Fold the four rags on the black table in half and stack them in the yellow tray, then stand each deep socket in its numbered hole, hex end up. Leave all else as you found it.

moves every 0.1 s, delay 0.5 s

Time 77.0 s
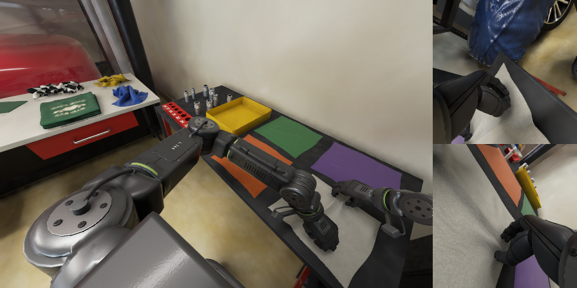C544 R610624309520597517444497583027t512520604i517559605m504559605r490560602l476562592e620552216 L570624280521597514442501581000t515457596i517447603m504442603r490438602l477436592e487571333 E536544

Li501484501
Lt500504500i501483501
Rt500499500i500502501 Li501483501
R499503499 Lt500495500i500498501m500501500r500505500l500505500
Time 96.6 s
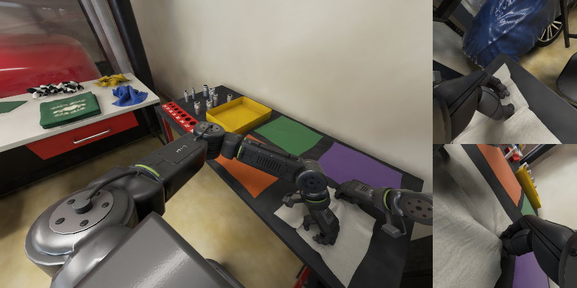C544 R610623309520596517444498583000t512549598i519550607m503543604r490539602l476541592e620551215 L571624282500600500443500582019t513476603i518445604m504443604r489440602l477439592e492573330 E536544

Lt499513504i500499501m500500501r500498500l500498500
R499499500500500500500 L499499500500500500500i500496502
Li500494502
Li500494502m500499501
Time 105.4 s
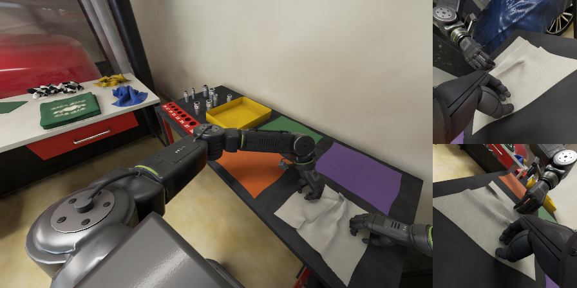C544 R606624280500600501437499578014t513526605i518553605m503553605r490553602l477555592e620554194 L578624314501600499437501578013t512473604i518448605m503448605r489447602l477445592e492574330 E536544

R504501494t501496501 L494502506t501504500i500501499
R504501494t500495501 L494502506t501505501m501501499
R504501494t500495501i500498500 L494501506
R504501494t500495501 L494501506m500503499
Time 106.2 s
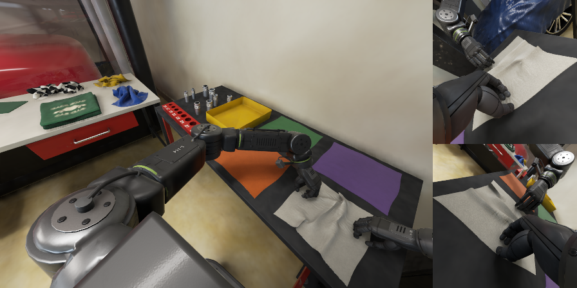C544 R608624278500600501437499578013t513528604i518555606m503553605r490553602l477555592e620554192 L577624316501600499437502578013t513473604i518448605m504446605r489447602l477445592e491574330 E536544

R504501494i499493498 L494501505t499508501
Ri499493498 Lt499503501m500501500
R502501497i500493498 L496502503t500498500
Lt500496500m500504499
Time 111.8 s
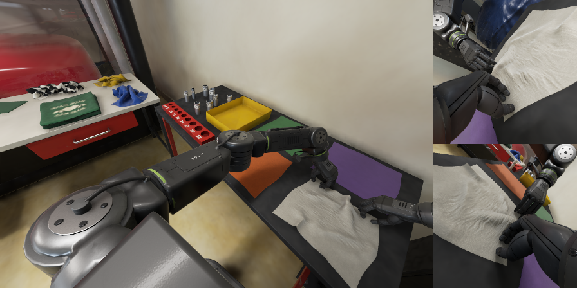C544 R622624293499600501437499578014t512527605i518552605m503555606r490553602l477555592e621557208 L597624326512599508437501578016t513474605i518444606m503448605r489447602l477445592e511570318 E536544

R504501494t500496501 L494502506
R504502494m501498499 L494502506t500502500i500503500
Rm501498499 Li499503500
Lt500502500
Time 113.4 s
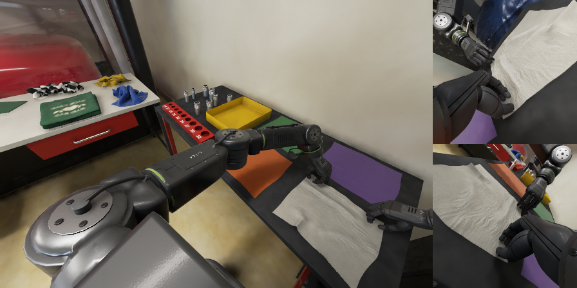C544 R626624289500600500437500578012t513527604i518552605m503552605r490553602l477555592e621558206 L594624330511599508437501578011t513473604i517451604m503448605r489447602l477445592e509571320 E536544

R497486501503500498500i500500499m500501500 L493483495501499498500
R494481503504500497500t500501500 L489479489502499498500t500501500
R491479506504500496500t500505499 L485478484502500497500t500499500
R489481508505500494500i500502500m500501500r500501500l500501500 L481482478502501497500t500500499i500499500m500499500r500499500l500499500
R488485510506501493500 L478488474501502496500t500499500i501500500l501500500
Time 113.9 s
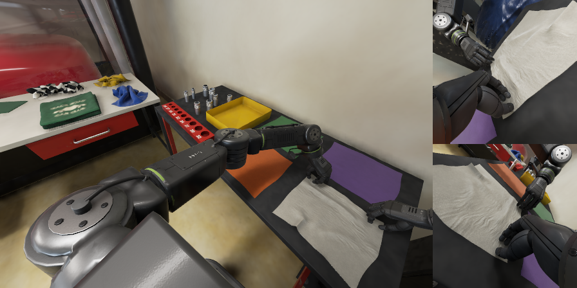C544 R625624289500600500437500578014t513525605i518552606m503552605r490553602l477555592e621557205 L594624329511599508437501578012t512473604i517449605m503448605r489447602l477445592e508571320 E536544

R488491510506502493500t500501500m500501500 L477493471502502496500t500501500i500499500m500498500r500498500l500499500e470499517
R488494510506502494500r500501500l500501500 L476497469501502496500m500499500r500499500e473498515
R488496509505502494500t500499500i500501500m500501500r500501500l500501500 L476498469501502497500t500502500i500498500m500499500r500499500l500498500e476498512
R488497509505502494500 L476499469501502498500t500501500i501500500l500499500
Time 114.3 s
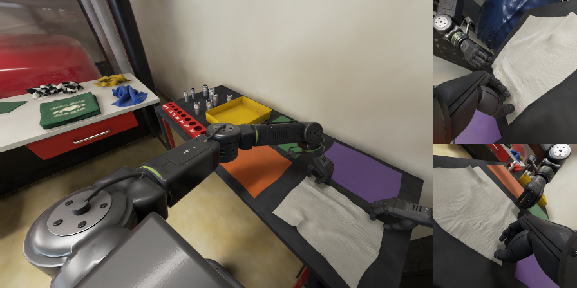C544 R624619290503600504437499578018t513522605i518552605m503553605r490553602l477555592e621555203 L591618327513599510437500577015t512475605i517447605m503448605r489447602l477445592e501569325 E536544

R488498510505502494500t500498500i500502500m500501500r500502500l500501500 L477499469501502498500t500502500i500499500m500498500r500498500l500498500
R487499511505502494500t500499500i500500501r500501500 L478499468501503497500t501500500m501500500r500499500l500501500
R487499512505502495500t500499500i500501500m500502500r500502500l500502500e500494508 L480499467t500502500i499498500m500498500r500498500l500498500e489502504
R486499512m501500500r500499500l500501500 L483500467t500500499i500499500m500500499r500501500l501500500e492499503
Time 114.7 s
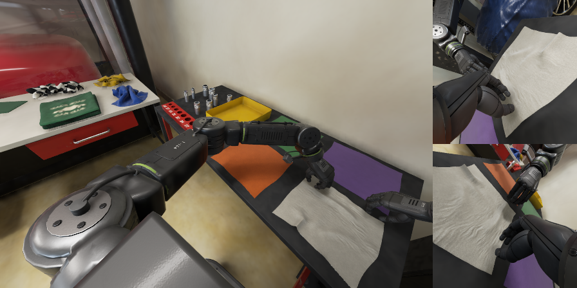C544 R621615293510599510438499579016t513525605i518554605m503554605r490554602l477556592e621553201 L585615319518598513438501578016t512475605i518446605m503446605r489446602l477444592e491568331 E536544

R487499513t500498500i500502500m500502500r500501500l500502500 L486501465500501499500t500502500i500498500m500498500r500498500l500498500e496497502
R487500513t500500499i500501500m500500499r500499500l501500500 L489501465t500501500i500499500m500499500r500499500
R488501513t500498500i500502500m500502500r500502500l500502500 L492501464t500502500i500498500m500498500r500498500l500498500
R489501512t500499500i499500500m500501500r500501500l500501500 L493501463t500501500i500499500m500499500l500499500
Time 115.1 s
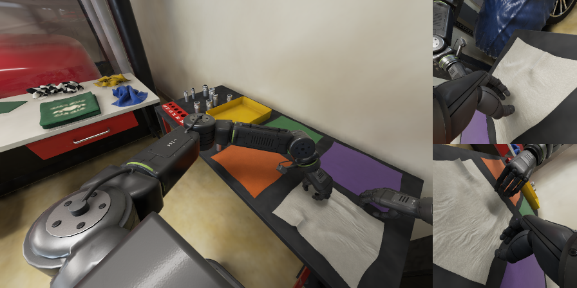C544 R618615296517598515440498580019t513523605i518555605m503555605r490556602l477557592e621552202 L579615309521597514439502580019t512477605i518445605m503445605r489444602l477443592e485568334 E536544

R488504513t500498500i500502500m500502500r500503500l500502500 L494504463t500502500i500498500m500498500r500498500l500498500
R487508514t500498500 L494507465i500499500
R488513513 L494513471
R491517510 L495517479
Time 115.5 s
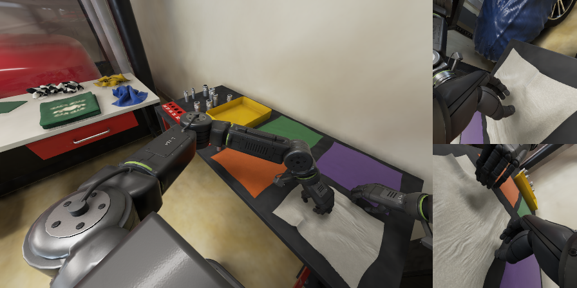C544 R615615301519597517441497581021t513522604i518557605m503556605r489556602l477559592e621551205 L574615299522596514441502580022t513478604i518443605m503444605r489443602l477442592e482567335 E536544

R495518506 L497519487
R497516503 L498517493
R498511500 L498513497
hold
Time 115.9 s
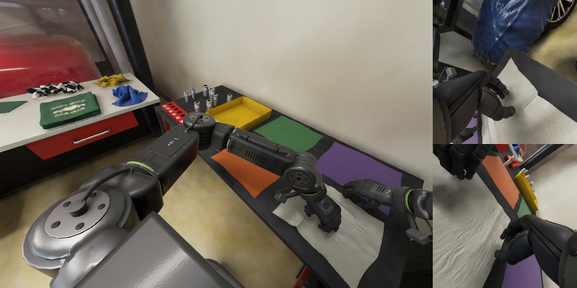C544 R611616305519597517441497581024t512521604i518558605m503558605r489559602l477560592e620551209 L573616287522596514441502580025t512479604i518442605m503442605r489441602l477440592e485568334 E536544

R499502500
hold
hold
hold
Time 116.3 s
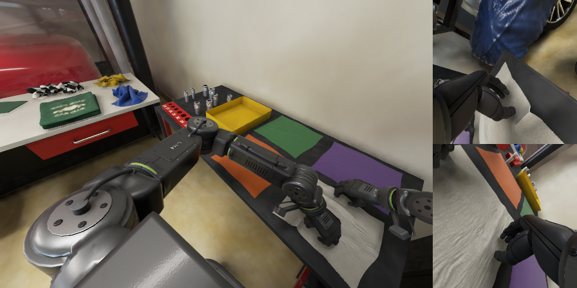C544 R609621307519597517441497581025t512520604i518559605m503558605r489559602l477560592e620553213 L572621282522597514441502581026t512480604i518442605m503441605r489441602l477439592e486571333 E536544

hold
R499500499 L499501500
R499501500
R499503500 L500502500i501500500
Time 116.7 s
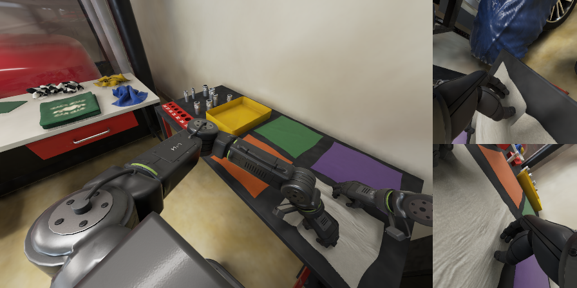C544 R609623307519597517441497580025t512520604i518559605m503558605r489559602l477560592e620554213 L572623282522596514441502581026t512480604i517441605m503441605r489441602l477439592e486572333 E536544

R500504501
R500505501 L499503500
L499503500
R500504500
hold
Rt500501500
Ri500502500 L500504500
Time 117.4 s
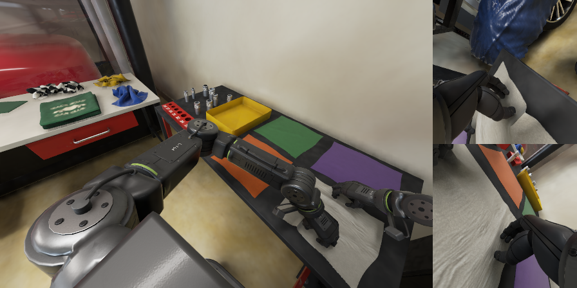C544 R610624308519597518441497580025t512520604i518558605m503558605r489559602l477560592e620554214 L572624282523596513441503581026t512480604i518442605m503441605r489441602l477439592e487572333 E536544

Ri499502501
R500503499 L499503500
Ri500502501 Li501499501
R501503500t501502500i500503501
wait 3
Rt501501500
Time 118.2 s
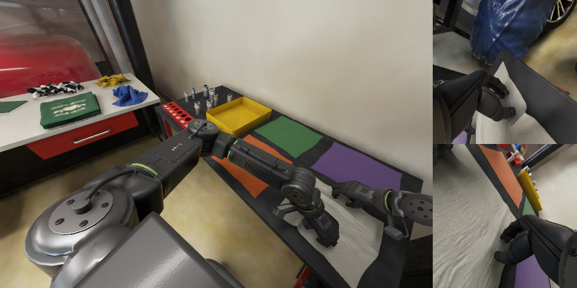C544 R610624308519597518441497581026t512519604i517557605m503558605r489559602l477560592e620555214 L573624282523596514441503580026t512480604i517442605m503441605r489441602l477439592e487573333 E536544

Ri500504500
hold
Rt501502500i500502500r500499500 L499504501500500500500i501500500r500501500l500501500
Rt501505499i500499500r500495500l500495500 Lt501496500i500502500m500501500r500506500l500505500
Rt501512497i500494499m500497499r500494500 L499503501t501488497i500507498m500503499l500506500
Rt502519495i500490498m500495499 Lt502480494i500511497m500505498
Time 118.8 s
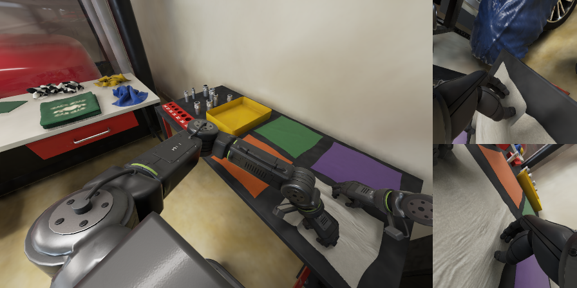C544 R610624308519597518441497580025t512520604i518558605m503558605r489559602l477560592e620555214 L572624282523596513441503580026t512480604i517442605m503441605r489441602l477439592e487573333 E536544

Rt502518494i500489497l500498500 L500503500t502480494i500513497m500506499r500503500l500503500
Ri500489498m500496499r500498500l500498500 Lm500504499
Rt500506498i500490498m500497499r500498500l500497500 Li500511497m500503499r500503500l500502500
Rt499499501i500495499m500498500r500497500l500497500 Lt500501501i500508498m500502500r500503500l500503500
R500503498t500501500i499493498m500497500r500497500l500497500 L499503501t500499500i500508498m500503500r500503500l500503500
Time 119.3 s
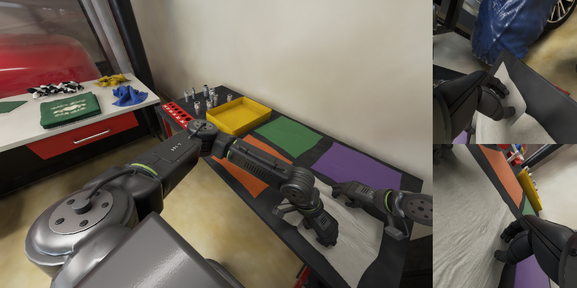C544 R610624308519597518441497581021t513524604i518558605m503558605r489555602l477557592e620555214 L572624282523596513441503580024t512478604i517442605m503442605r489445603l477443592e486573333 E536544

R500504498t500503499i499493498m500497500r500497500l500497500 Lt500498499i500508498l500503500
Rt500503499 Lt500497499i500509498m500502500r500502500l500502500
Rt500500501i500494499r500498500l500498500 Lt500500501i500507498r500502500l500502500
R501504499t500503500i500492499m500499500 Lt500497500i500509498m500502500r500502500l500502500
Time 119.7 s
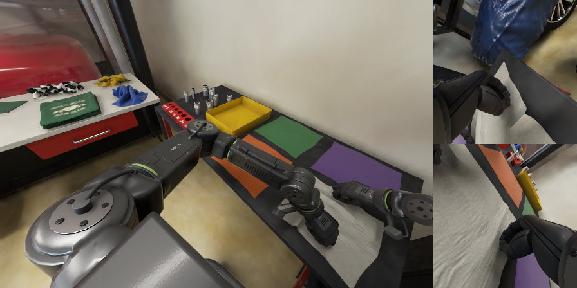C544 R610624308519597518441497581000t515541598i518552604m503553604r489553602l477555592e620555214 L572624282523596513441504580000t514459599i517447604m503448604r489448603l477446592e486573333 E536544

Rt500504499i500492498m500498500l500499500 L499504502t500496499m500502500r500502500l500502500
R501505499t501505498i500492498m500498500r500498500l500498500 Lt499512505i500497501m500497502r500498500l500498500
R501505499t500502499r500498500l500498500 L499504502t499508505m500502502r500506500l500505500
Rt501505498i500491497m500498500r500498500l500498500
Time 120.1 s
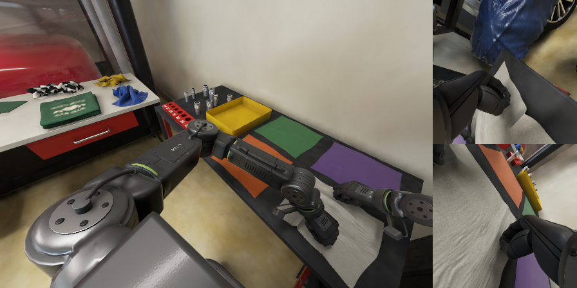C544 R610624308519597518441497581000t514542599i517550604m503549603r489549602l477550592e620555214 L573624282523596513441504580000t514458599i517450604m503451603r489452603l477450592e487573333 E536544

Rt501506498i500491497 L499503501t499499501m500505500
Rt501507497i500491497m500498499r500499500l500499500 Lt500496501m500506500r501505499l501506500
R501504498i500490497m500498499r500499500l500499500 Lm500506500
Rt501507497r500499500l500499500 L500504501t500495500m500505500
Rr500499500 L500504500t500496499m500501499r500497500l500498500
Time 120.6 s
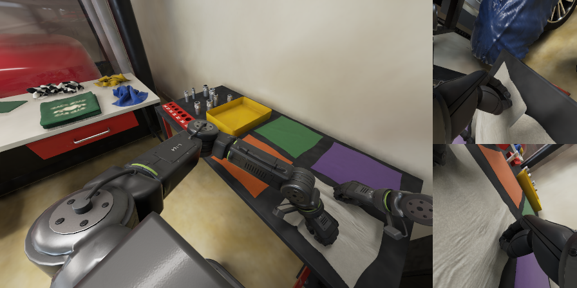C544 R610624309519597518441496581000t514542600i517549604m503547603r489546602l477548592e620555214 L573624282523596513441504580003t513466604i517449605m503452605r489455603l476453592e487573333 E536544

Rm500498500r500499500l500499500 Lt501487496i500506499m500504498r500499500l500498500
Ri499490496r500499500 L500503500t502480492i500510498m501506497
Rt499491505i500501501m500501502r500497500l500497500 Lt502477489i500512496m501508496
R501505498t499493505m500498502r500495500l501495500 Lt502482491i500512496l500501500
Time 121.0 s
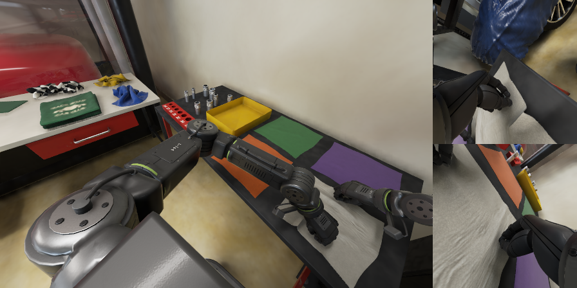C544 R610624308519596518441497581000t513543600i517548605m503546603r489545602l476546592e620555214 L572624282523596513441503580000t513463605i517448605m503458606r490461602l477460592e487573333 E536544

Rt499495503m500497501r500495500l501495500
Rt500502501m500495500
R501505498t500505500m500494500
hold
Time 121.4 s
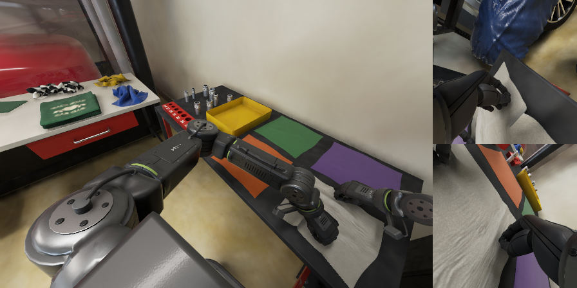C544 R610624308519597518441496581000t513543600i517548605m503545604r489544602l476545592e620555214 L572624282523596513441504580000t514456603i517449605m504461605r490460602l477458592e487573333 E536544

R501504498t501508497i500494499m501497498
Rt502518493i500488496m501494496
Rt502523490i499485495m501492496
hold
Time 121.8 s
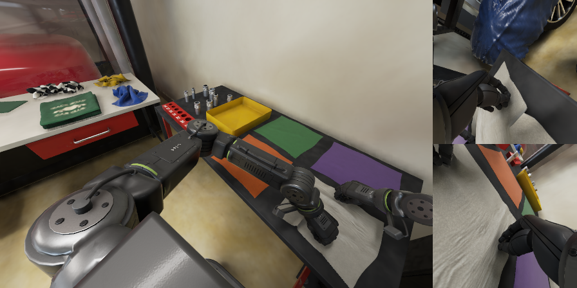C544 R610624308519597518441496581000t512537605i517549605m503543606r489539602l477540592e620555214 L572624282523596513441504580000t513454603i518448605m504462604r490460602l477459592e487573333 E536544

R500505498
Ri500485494m501495497
Ri500484494m501495497
hold
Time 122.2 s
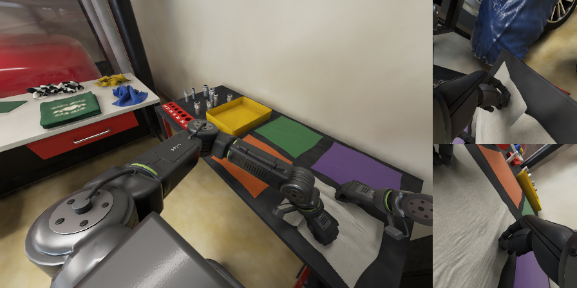C544 R610624308519597518441496581000t513542604i518548606m503540605r489538602l477540592e620555214 L572624282523596513441504580000t513454603i518448605m504463604r490460602l477459592e487573333 E536544

R500504498
hold
hold
hold
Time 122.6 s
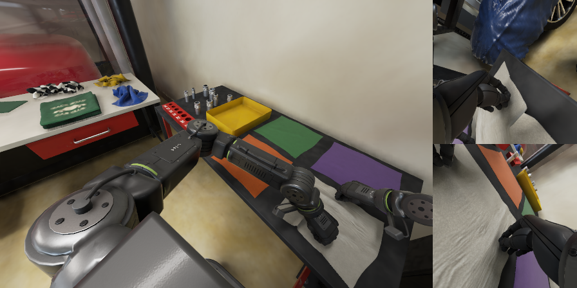C544 R610623308519596518441496581000t513544603i518549606m503538605r489538602l477540592e620555214 L572624282523596513441504580000t513454603i518448605m504463604r490460602l477459592e487573333 E536544

hold
hold
hold
hold
hold
hold
hold
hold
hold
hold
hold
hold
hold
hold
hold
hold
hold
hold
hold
Lm500503499
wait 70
R500502499 L499501500
R500500499 L500499500
R500496499 L500495500
R500492499 L500492500
R499489499 L499488499
R498487499 L498487499
R498488499 L498488499
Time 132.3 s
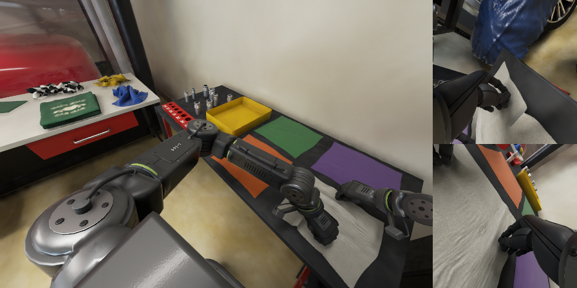C544 R610623308519597518441497581000t512545603i518549606m503537605r489538602l477540592e620555214 L572623282523596513441504580000t513453602i518448605m503464604r490460602l477459592e486573333 E536544

R499490500 L499490500
R499493500t500492502i500496499m500504501r500504500l500504500 Lt501501499i499506498m500496500r500498500l500497500
Rt500491501 Lt500506500i500503499m500495501
Ri500497500 Lt500508501i500502500
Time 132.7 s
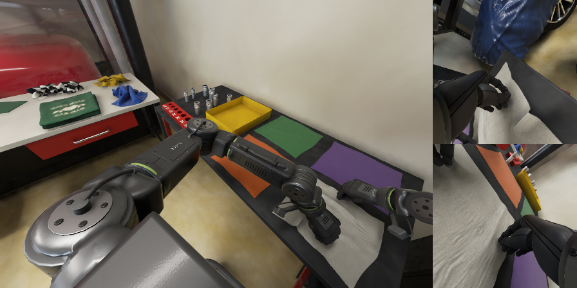C544 R610621308519597517441497581000t512545603i518548606m503537605r489538602l477540592e620554213 L572621282523596513441503580000t513453602i518448605m503464603r490460602l477459592e486572333 E536544

Rt499497499i500496499m500503500 Lt499504500i500503500
Rt499500499i500496498
Rt499502499i499495498m500502500
hold
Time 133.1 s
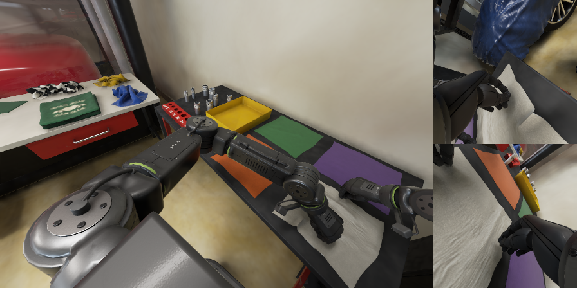C544 R610619308519597517441497581000t513542604i518548607m503538605r489540602l477542592e620553212 L572618282523596513441503580000t513454602i518448605m503463603r490459602l477458592e486570333 E536544

Ri499496499 Lt498506502i499496501m500500499
Lt498518504i499484502m501506489r501507493l501502499
Lt497537504i497471501m502507473r502514476l507511487
Lt497541502i497470499m501502465r502510462l508515470
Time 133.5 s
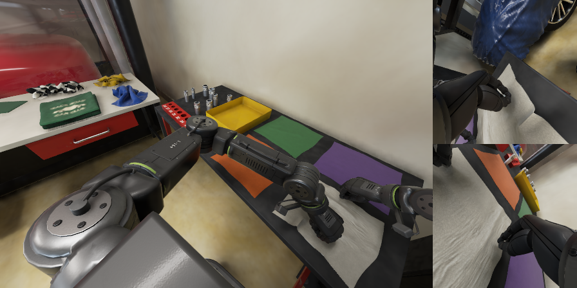C544 R610618308519597517441497581000t513539603i519546606m503539604r489542602l477544592e620552212 L572618282523596513441503580000t514459602i518450606m504461603r490458602l477456592e486570333 E536544

Ri500496499 Lt499533498i496477496m501496472r501502464l505509465
Lt501522496i497488496m500495486r500496480l500500473
Lr500497493l499496486
Rm500501501 Lm500499498l499498494
hold
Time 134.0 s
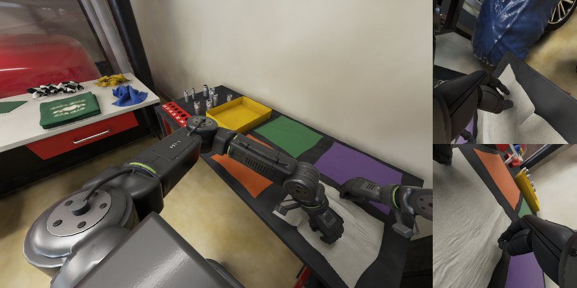C544 R610618308519597517441497581000t513540603i518546606m503539604r489542602l477544592e620552212 L572618282523596513441503580010t513474606i517435608m505468591r491466593l479460589e486570333 E536544

Ri499497499 Lr499498498
Ll500500499
Lr500499499
Rt499499500i500499500
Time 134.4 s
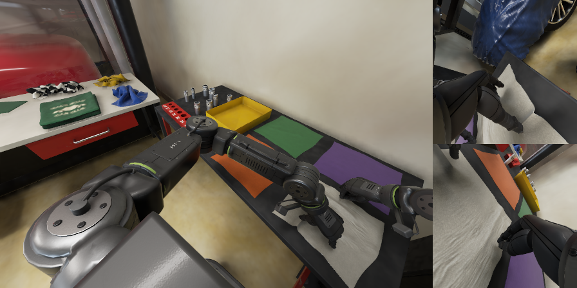C544 R610618308519597517441497581000t513540603i519546606m503539604r489542602l477544592e620552212 L572618282523596513441503580055t512507604i513415605m505464564r492468558l483469554e486570333 E536544

Rt498489502i500510502m501497494r501497498l500499500
Rt498470504i499525502m501492480r502488485l504493494
Rt497460502i497537498m501495466r503486467l508486479
Rt498464500i498532496m500501467r501494461l506488465
Rt501475497i496521495m501504481r500504470l501498468
Rt501485497i496509497r499506486l499503479
Rm501502497l499502493
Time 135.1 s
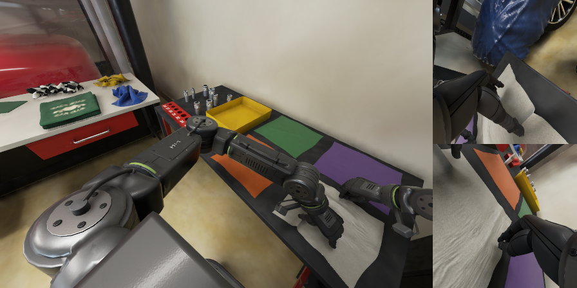C544 R610618308519597517441497581000t514536603i519551608m504537601r490541601l477543592e620552212 L572618282523596513441503580059t512511603i513415605m505463562r492466556l482468550e486570333 E536544

hold
Rt501499500m500501498r500500499l500500498
Rl500500499
Rl500500499
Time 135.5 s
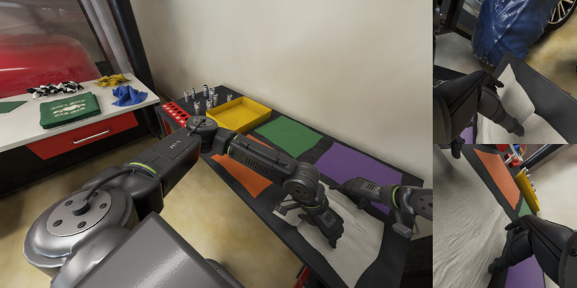C544 R610618308519597517441497581054t512495605i515588604m505535565r492532558l483531555e620552212 L572618282523596513441503580059t512511603i513415605m505463562r492466556l482468550e486570333 E536544

Rl500500499
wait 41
Rt500505501i500494502 Lt500490501i500505500
R499500500t500511501i500489502 Lt500484501i500511500
R500500501t500511501i500489501 L498500499t500485501i500510500
R500500502499500499500t500512500i500489500 L497500499500500501500t500488500i500506499
Rt500511500i500490500 L497500498t500488500i500507499
R500500502t500512500i500488500 L496500498501500501500t500494500i500510500
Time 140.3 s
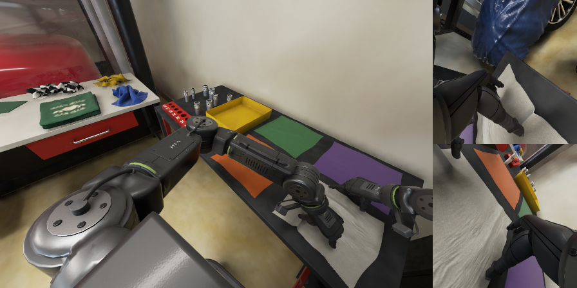C544 R610618308519597517441497581060t513490603i513590604m505536562r492533556l482532550e620552212 L572618282523596513441503580059t512511603i513415605m505463562r492466556l482468550e486570333 E536544

R500500502t500503500i500498500 L496501498t500496500i500506500
R500501503499501499500t500509499i500492499m500500499r500500499l501500499 L496501498501501501500t500498500i500505500
R500501503t500502500i500497500m500501500r500501500l501500500 L497502498501501501500t500497500
R500501502t500503500i500495500m500500501 L497502499t500499500i500503500
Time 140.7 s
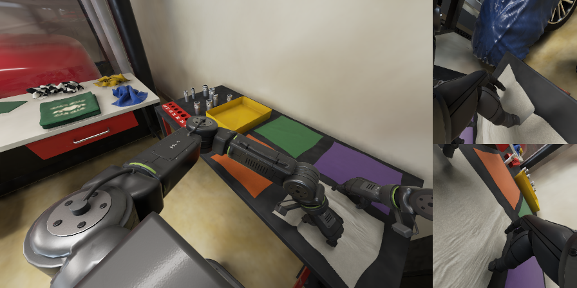C544 R610619308519597517441498580042t513502605i513577605m505536562r492533556l482532550e620553213 L572618282523596513441503580037t512495604i513426606m505463562r492466556l482468550e486570333 E536544

R500502501t500503500i500496500m500500501 L497502499t501492499i501510498m500500499r500500498l500499499
R500502501t500512498i501487498m500500498r500500498l500501499 L497502499501500500500t500498500i500503500m500500501r500500499l500499500
R500502501t500501500i500501500m500500499r500499500l500501500 L498503499t501500500i500498500m500500501
R500502501i500504500 L498503499t500503501m500500501l500500501
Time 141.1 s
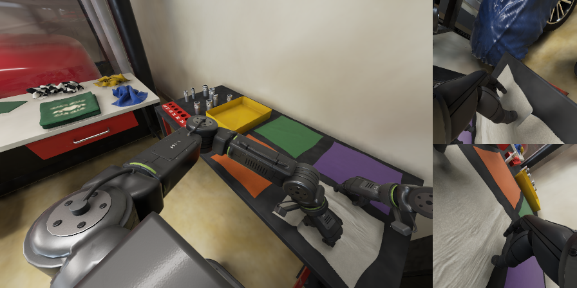C544 R610619309520597516441499581028t513511605i513568605m505536562r492533555l482532550e620553214 L571619281522597514441502581026t512488604i513434606m505463562r492466556l482468550e486570333 E536544

R499502501t500494501i499507501m500500501r500500501l500500501 L499503499t500502500
R499503500 L499503499
L499503499
R499503500 L499503500
